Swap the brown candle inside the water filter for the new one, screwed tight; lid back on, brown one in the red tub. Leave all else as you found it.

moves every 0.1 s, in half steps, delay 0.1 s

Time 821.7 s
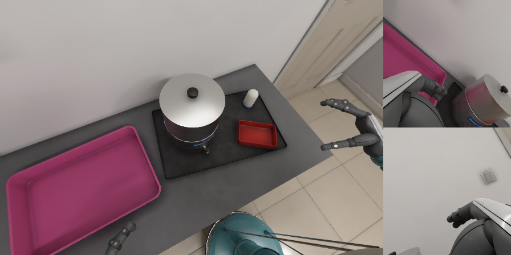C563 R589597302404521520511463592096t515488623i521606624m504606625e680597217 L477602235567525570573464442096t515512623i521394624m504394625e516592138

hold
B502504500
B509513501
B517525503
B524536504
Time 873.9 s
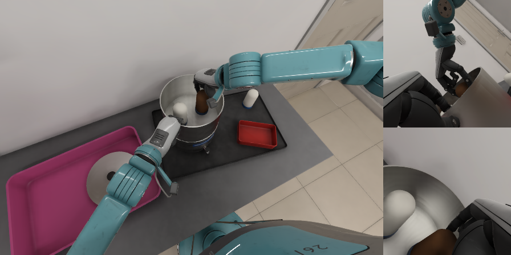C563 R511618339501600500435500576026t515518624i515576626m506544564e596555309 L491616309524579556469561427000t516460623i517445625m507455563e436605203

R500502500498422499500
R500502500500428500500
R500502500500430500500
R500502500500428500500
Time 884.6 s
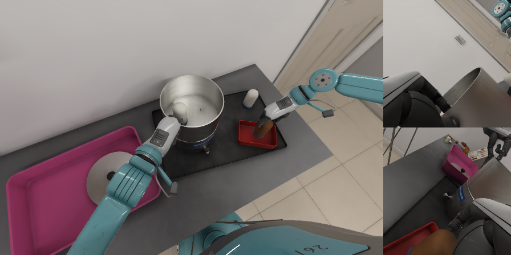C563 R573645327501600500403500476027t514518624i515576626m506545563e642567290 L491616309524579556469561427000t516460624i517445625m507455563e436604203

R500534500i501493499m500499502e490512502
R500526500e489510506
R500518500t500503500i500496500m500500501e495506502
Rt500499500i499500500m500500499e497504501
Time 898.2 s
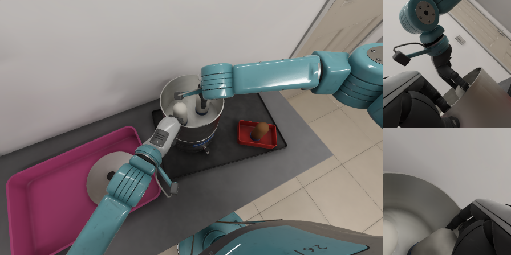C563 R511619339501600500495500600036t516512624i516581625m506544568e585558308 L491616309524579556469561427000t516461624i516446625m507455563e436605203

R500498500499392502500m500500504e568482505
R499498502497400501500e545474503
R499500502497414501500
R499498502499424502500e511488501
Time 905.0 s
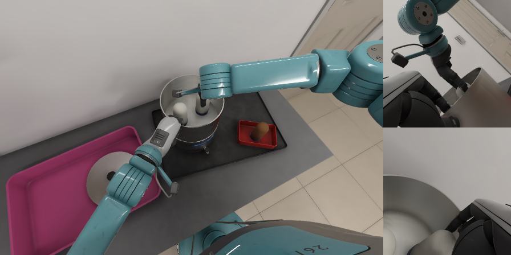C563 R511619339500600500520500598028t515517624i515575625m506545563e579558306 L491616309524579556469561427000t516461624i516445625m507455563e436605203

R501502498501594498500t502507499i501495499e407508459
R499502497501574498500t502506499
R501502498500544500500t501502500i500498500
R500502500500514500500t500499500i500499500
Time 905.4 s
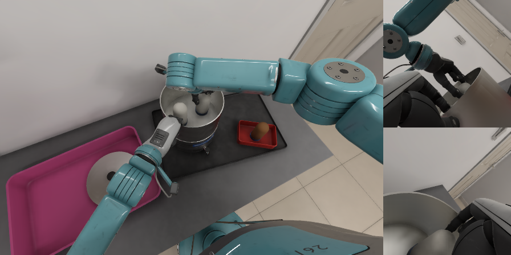C563 R511619339500600500577500564028t515517624i515576625m506545563e560561298 L491616309524579556469561427000t516461624i516446625m507455563e436605203

R500502500500480500500t499498500i499500500
R499500502500452500500t499498500i499501500
R499500502500426500500t500497500i500502500e573490538
R499500502500406500500t500496500i501504500
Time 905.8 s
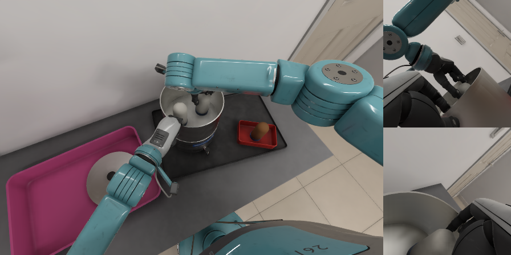C563 R511619339500600500571500570031t515515624i514577625m506545563e562561300 L491616309524579556469561427000t516461624i516446625m507455563e436605203

R503502499498396499500t500497500i500504500m500499502
R502500501499394502500t500499500m500499506e601482529
R500500500499394502500i500501500m500498507
R500500500497392501500m500499507
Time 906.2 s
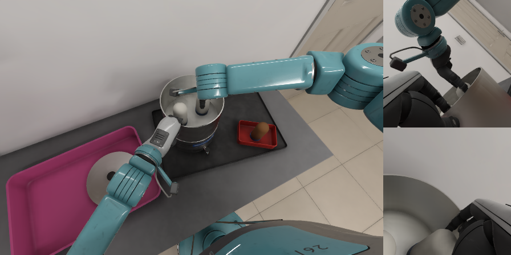C563 R512619339500600500507500600035t515512624i515581625m506544565e582558307 L491616309524579556469561427000t516461624i516446625m507455563e436604203

R500500500498392499500m500500506e578482508
R502498501499394502500
R499498502499406502500e539474502
R500498504499420502500m500500501
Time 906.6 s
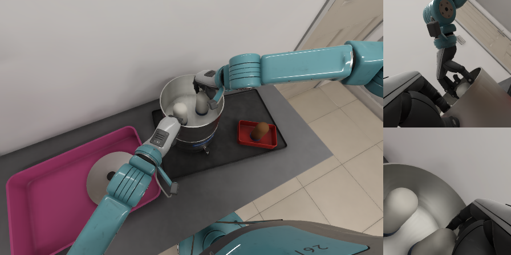C563 R512619339501600500435501576035t515512624i515581625m506543573e598554309 L491616309524579556469561427000t516461624i516445625m507455563e436605203

R498498504499428502500t500502500i500498500
R501500503499432502500t500505500i500495500
R499500502499436502500i500495500
R497500501500456500500t500504500i500495500
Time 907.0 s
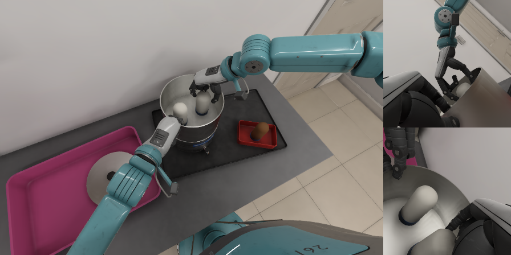C563 R512619339500600500405500531032t515514624i515579625m506543574e600553309 L491616309524579556469561427000t516461624i516446625m507455563e436605203

R498500499500480500500t500501500i500498500
R501500498t501512498i502488498m500500498
Rt502524495i503477495m500500497
Rt502527494i503473493m500500497
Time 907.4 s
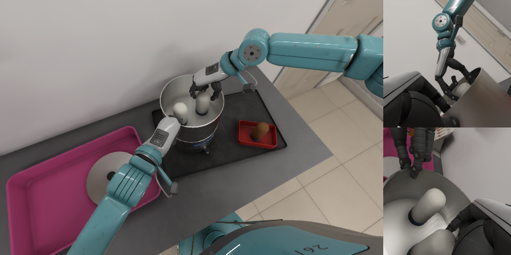C563 R512619339500600500401500511026t515518624i515576625m506543573e599556309 L491616309524579556469561427000t516461624i516446625m507455563e436605203

R500500500500510500500t501521496i502478495m500500497
R500502500500534500500m500500497
R502502501501556498500t502517497i502482497m500500497
R502502501501566498500t502514498i501485498m500500497
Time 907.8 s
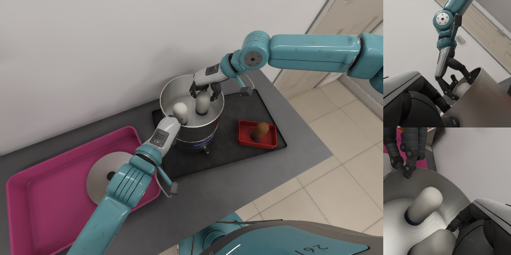C563 R512619339500600500404500527025t515519624i515575625m506543569e600554309 L491616309524579556469561427000t516461624i516445625m507455563e436604203

R500504500500570500500t502511498i501487498m500500497
R500504500499578502500t501509498i501488498m500500497
R500504500500592500500t501508499i501490499m500500497
R500504500500604500500t501507499i501491499m500501498
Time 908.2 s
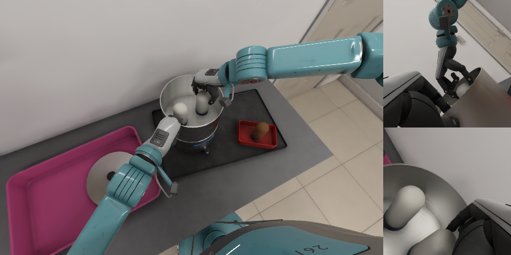C563 R512619339500600500431500572026t515518624i515576625m506543565e599551309 L491616309524579556469561427000t516461624i516446625m507455563e436605203

R500502500500608500500t501509499i501490498m500501498e427518495
R500504500500610500500t501510499
R500504500500610500500i500489498m500501499
R500502500500608500500t502513498i501488498e401518476
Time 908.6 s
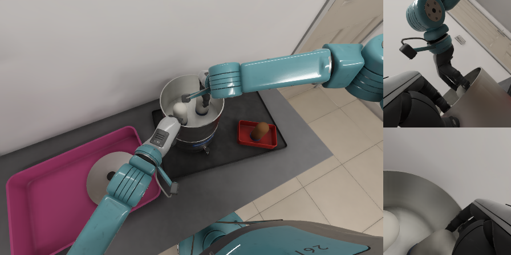C563 R512619339499600500501500600027t515517624i516575625m506545563e586555308 L491616309524579556469561427000t516461624i516446625m507455563e436604203

R500502500499608497500t502515498i501487498
R500502500499602497500
R500502500500586500500t503514498i501488498
R501502498500560500500t502508499i501493499
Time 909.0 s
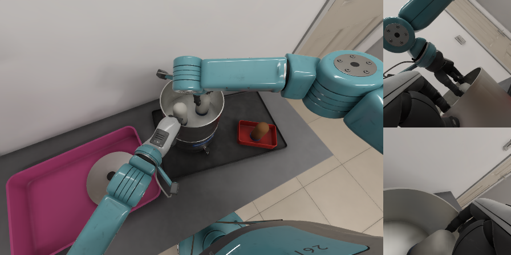C563 R512619339500600500569500573027t514517624i515575625m506545563e565559302 L491616309524579556469561427000t516461624i516446625m507455563e436605203

R500502500501530498500t500501500i500499500
R500502500501498498500t500499500i500501500
R500502500500466500500t500498500i500501500
R499502502500440500500t500498500i500501500e562488533
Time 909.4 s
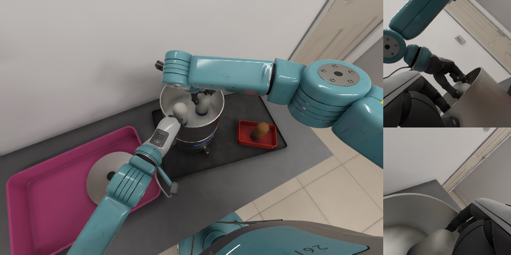C563 R512619339500600500578500562030t515516624i515576625m506545563e558560297 L491616309524579556469561427000t516461624i516445625m507455563e436605203

R499500502500418500500t500497500i500502500
R500500500500404500500t500497500i500503500
R501500498499398502500e597480534
R500498500499398502500i500502500m500499505
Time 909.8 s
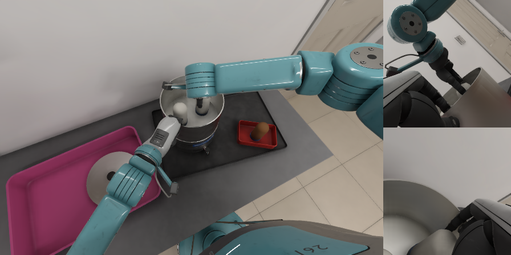C563 R512619339500600500528500596034t515513624i515579625m506545563e573557305 L491616309524579556469561427000t516461624i516446625m507455563e436604203

R500498500498398499500i500502500m500498507
R500498500498398499500m500498507e584482510
R500500500499398502500m500500506
R500500500499402502500m500500505
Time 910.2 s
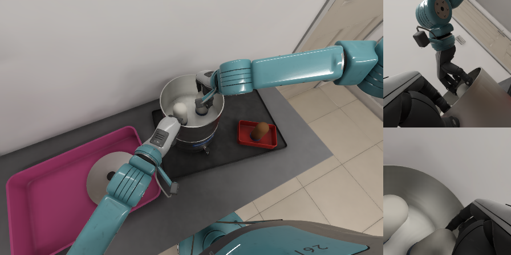C563 R512619339501600500456501590034t515512624i515581625m506543570e591553309 L491616309524579556469561427000t516461624i516446625m507455563e436605203

R499500502499414502500e532478502
R500498504499426502500
R498498504499430502500
R500498504500432500500
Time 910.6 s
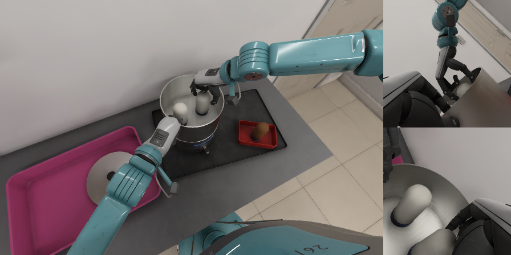C563 R512619339500600500412500548035t515512624i515581625m506543574e600550310 L491616309524579556469561427000t516461624i516446625m507455563e436604203

R499498502500432500500
R498500499500432500500t500505500i499495500
R498500499500434500500
R499500497500446500500t500505500i500495500
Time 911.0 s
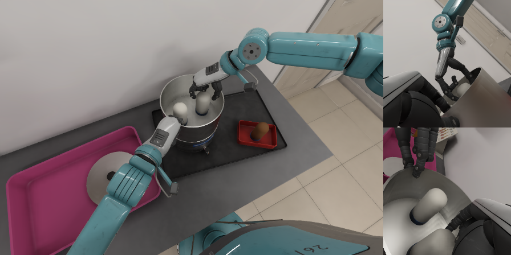C563 R512619339500600500400500502031t515514624i515578625m506543574e598555309 L491616309524579556469561427000t516461624i516446625m507455563e436604203

R501500498500470500500t501500500i500499500
Rt501510499i502489499m500500499
Rt502521495i503478495m500500497
Rt502528493i504471492
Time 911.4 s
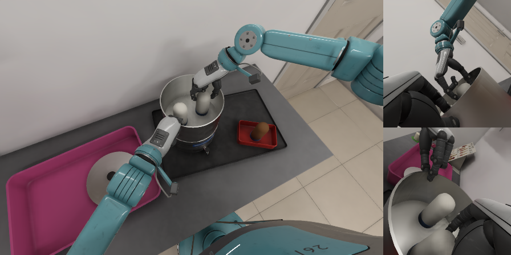C563 R512619339500600500401500483027t515518624i515576625m506543573e594558308 L491616309524579556469561427000t516461624i516446625m507455563e436605203

R500500500500504500500t501521495i502477494m500500497
R500502500500524500500t501517497i502481496m500500497
R500502500500546500500t501514497i501484497m500500497
R501502503500562500500t501512498i501487498m500500497
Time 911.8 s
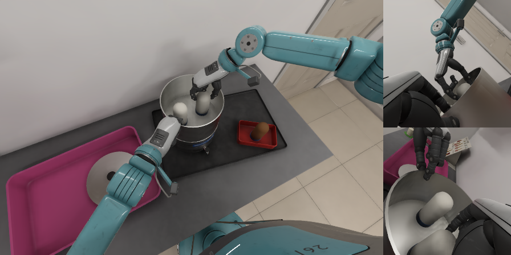C563 R512619339500600500400500494026t515519624i515575625m506543569e595558309 L491616309524579556469561427000t516461624i516446625m507455563e436604203

R502502501500566500500t502510498i501489498m500500497
R502502501500568500500t501509499i501490499m500500497
R502504501498572499500t501508499m500500497
R500504500498574499500t501509499i501488498
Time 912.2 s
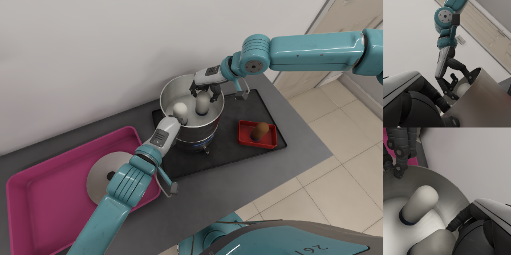C563 R512619339500600500409500541026t515518624i515576625m506543566e600551309 L491616309524579556469561427000t516461624i516446625m507455563e436604203

R500504500500578500500t501510499m500501498
R500504500500588500500
R500504500500598500500
R500504500500604500500
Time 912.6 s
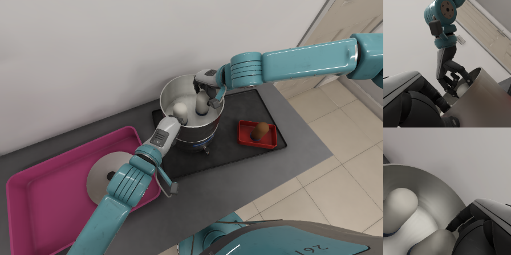C563 R512619339500600500447500585027t515518624i515576625m506544563e596550310 L491616309524579556469561427000t516461624i516446625m507455563e436604203

R499502502500606500500
R500502500501606498500e406518483
R500504500501606498500t502512498m500501499
R500504500501606498500
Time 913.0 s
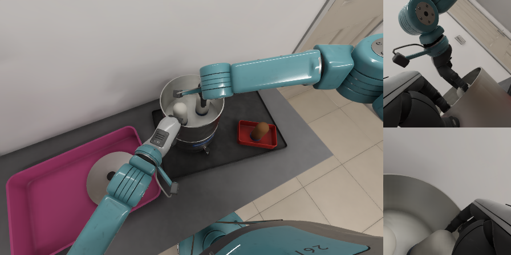C563 R512619339500600500519500598027t515517624i516575625m506544563e581555307 L491616309524579556469561427000t516461624i516445625m507455563e436605203

R500502500498600499500
R501502498498586499500i501491498e415510460
R501504498500566500500t502509499i500493499
R501502498500536500500t501502500i500498500
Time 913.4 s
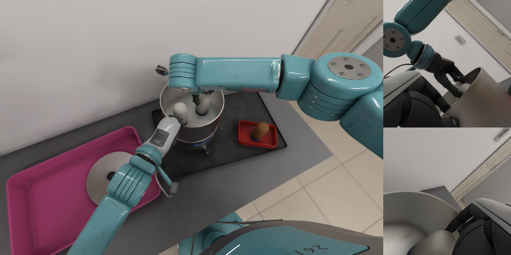C563 R512619339500600500575500566028t515517624i515575625m506545562e562558300 L491616309524579556469561427000t516461624i516446625m507455563e436605203

R501502498498506499500t500499500i500501500
R500502500498472499500t500498500
R500502500500444500500t500498500i500502500
R500500500500418500500t500497500i500502500
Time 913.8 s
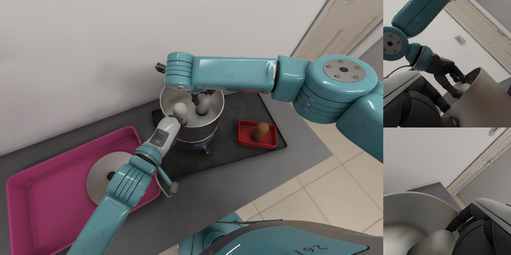C563 R512619339500600500573500569031t515515624i515576625m506545562e560559299 L491616309524579556469561427000t516461624i516446625m507455563e436605203

R500500500500402500500t500497500i500503500e592480539
R500500500500396500500t500498500i500503500m500499504
R500500500500394500500m500499506e594476526
R500502500498394499500i500502500m500500506
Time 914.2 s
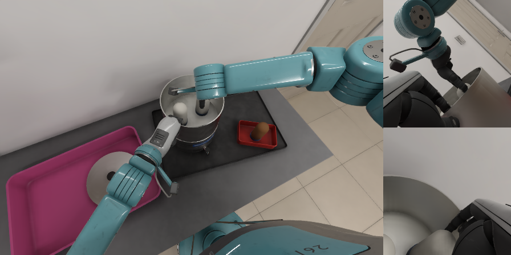C563 R512619339500600500511500599034t515512624i515580625m506544564e578555307 L491616309524579556469561427000t516461624i516446625m507455563e436604203

R500500500497394501500m500500506
R500500500497394501500m500500505e574484506
R500500500499398502500m500499505e554474503
R499500502499412502500
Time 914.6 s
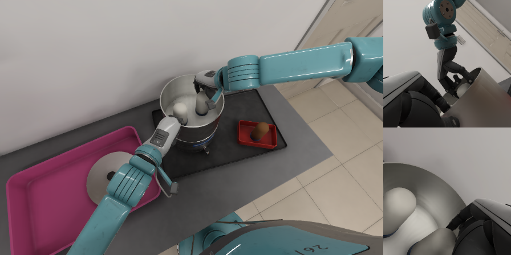C563 R512620339501600500438501579035t515512624i515581625m506544572e595552309 L491616309524579556469561427000t516461624i516446625m507455563e436605203

R498498504499426502500
R499498502499432502500t500502500i500498500
R498498504499434502500t500505500i500495500
R499500502500438500500
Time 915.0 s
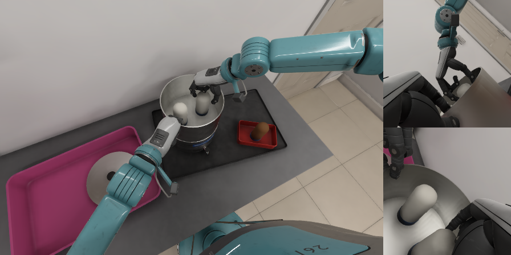C563 R512619339500600500406500535034t515513624i515580625m506543574e600549310 L491616309524579556469561427000t516461624i516446625m507455563e436604203

R498500499500458500500t500505500i500495500
Rt500502500i500498500
Rt501511498i501488498m500500498
Rt502523495i503477495m500500497
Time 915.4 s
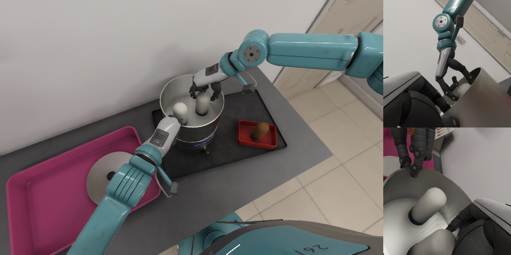C563 R512619339500600500401500512026t515518624i515576625m506543573e598554309 L491616309524579556469561427000t516461624i516446625m507455563e436604203

Rt502526493i503474493m500500497
R500500500500512500500t502520495i503479495m500500497
R500502500500536500500t501520496i502479496m500500497e505468503
R500502500500556500500t502517497i502482497m500500497e505462503
R501504498500564500500t501515497i501484497m500500497e506488501
